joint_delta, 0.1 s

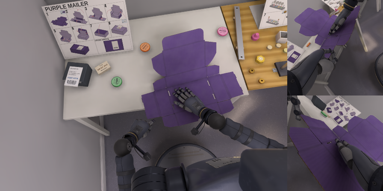R joints 3 19 -52 108 -12 -46 33, 409 24 785, 25 15 -96, 81 50 30, 26, tips 55 104 74, 27 139 100, 5 150 106, -17 142 101, -40 124 84. L joints -35 15 17 130 51 -65 -45, 301 250 819, 8 -7 -99, -79 61 -10, 0, tips 32 -78 94, 28 -110 121, 5 -41 64, -10 -38 59, -22 -37 55. Torso joints 750. Base. Camera 137 198 1772, 35 4 -94, -11 -99 -8

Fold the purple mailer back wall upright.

R506501497500513486495496t501500500i500502498m500491508r500502498l500500501 L523507490485487492510500t501500500i500501500m500500500r500500500l500500501 B500500500
